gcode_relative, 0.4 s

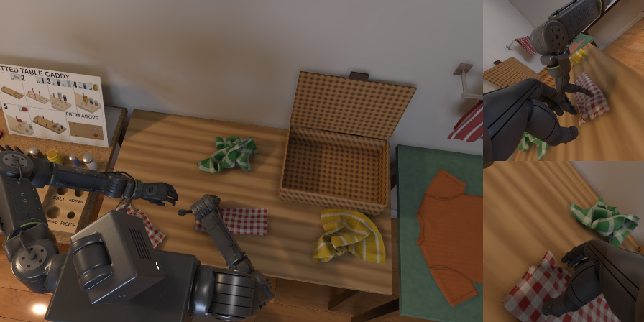R 415 -63 36, -22 -1 -98, 97 4 -22, 67, tips 13 0 105, 18 80 106, 3 81 105, -11 81 102, -23 82 89. L 396 64 132, 5 -30 -95, -16 94 -31, 27, tips 13 -20 104, 17 -59 105, 3 -59 105, -10 -59 102, -23 -61 92. Base. Camera -56 -247 1420, 45 6 -89, 14 -99 1

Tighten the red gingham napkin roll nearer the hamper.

T1 G91 G1 X-10.3 Y-28.4 Z9.6 A0.4 B-3.9 C0.0 S51.0
T1 M100 (thumb) 0.1 4.7 0.2
T1 M100 (index) -0.1 -4.5 0.2
T1 M100 (middle) 0.0 -4.0 0.0
T1 M100 (ring) 0.0 -4.4 0.0
T1 M100 (little) -0.1 -4.0 1.1
T2 G91 G1 X0.0 Y0.0 Z0.0 A0.0 B0.0 C0.0 S27.0
